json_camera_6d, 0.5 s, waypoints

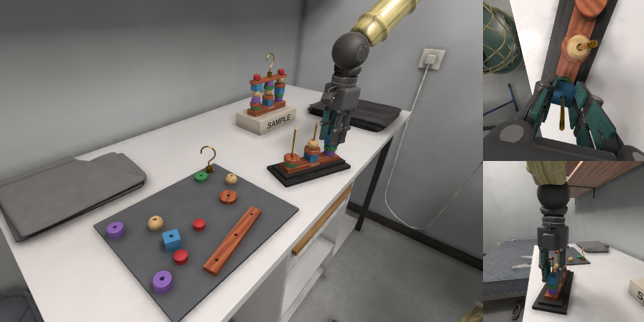R 268 -75 762, -1 86 51, -43 -46 77, 29. Camera 1204, 1 -86 -52
{"arm": {"position": [0.268, -0.075, 0.762], "rotation": [-0.901, 0.214, -0.377, -0.434, -0.463, 0.773], "gripper": 0.029}}

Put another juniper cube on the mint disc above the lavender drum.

{"arm": {"position": [0.268, -0.075, 0.762], "rotation": [-0.901, 0.213, -0.378, -0.434, -0.463, 0.773], "gripper": 0.040}}
